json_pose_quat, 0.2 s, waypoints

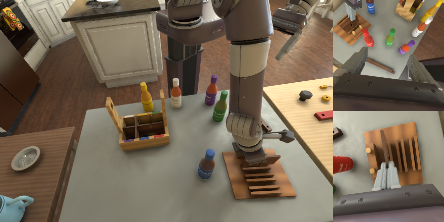R 517 -290 90, 25 34 -91, 81 -59 1, 5. L 322 -44 300, -6 -64 -77, -100 9 0, 94. Base. Camera 546 -637 614, -55 36 -75, 61 79 -7
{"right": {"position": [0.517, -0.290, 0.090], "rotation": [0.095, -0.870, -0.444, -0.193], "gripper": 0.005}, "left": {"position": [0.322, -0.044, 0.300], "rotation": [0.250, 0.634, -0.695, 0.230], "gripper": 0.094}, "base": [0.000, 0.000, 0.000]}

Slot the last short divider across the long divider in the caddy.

{"right": {"position": [0.517, -0.290, 0.133], "gripper": 0.000}, "left": {"position": [0.321, -0.044, 0.300], "rotation": [0.251, 0.630, -0.698, 0.231]}, "base": [0.000, 0.000, -0.001]}
